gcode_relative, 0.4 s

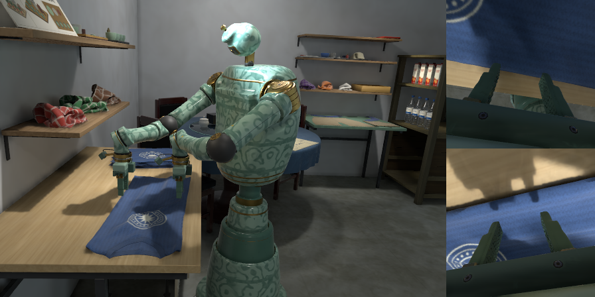R 545 -85 872, 1 1 -100, -46 -89 -2, 56. L 345 15 870, 0 0 -100, -45 -89 0, 56. Base. Camera 815 1195 1397, -47 -84 -26, -88 47 5

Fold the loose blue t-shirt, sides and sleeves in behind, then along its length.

T1 G91 G1 X1.7 Y-0.1 Z-32.2
T2 G91 G1 X-0.9 Y0.6 Z-31.8
